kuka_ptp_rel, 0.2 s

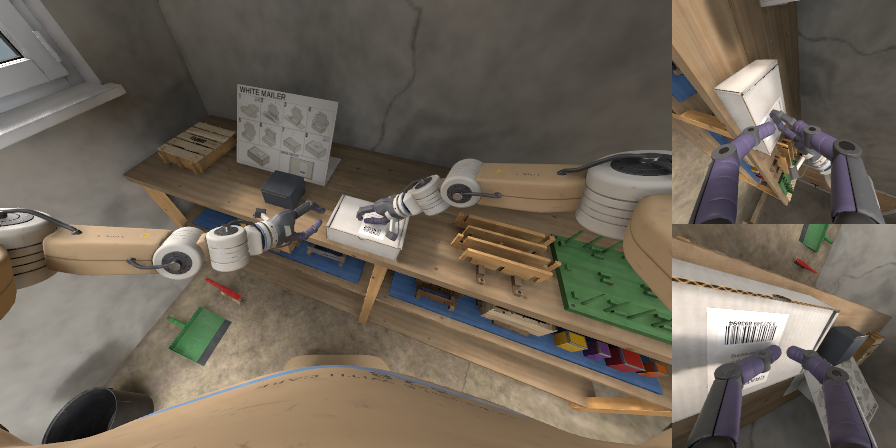R joints 82 25 -111 79 -26 -3 60, 523 -87 89, 35 51 -78, 1 83 55, 5, tips 0 -11 146, 0 11 146. L joints 68 38 -108 113 13 -33 -106, 461 44 173, 64 -65 -41, 34 -24 91, 20, tips 0 18 146, 0 -18 146. Torso joints 558. Base. Head 0 52. Camera 93 0 620, 61 0 -79, 0 -100 0

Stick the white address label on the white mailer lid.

R: PTP_REL {A1 -0.22, A2 -2.02, A3 0.19, A4 -7.48, A5 -0.27, A6 5.18, A7 -1.97}
R: GRIP(7.6)
L: GRIP(19.8)
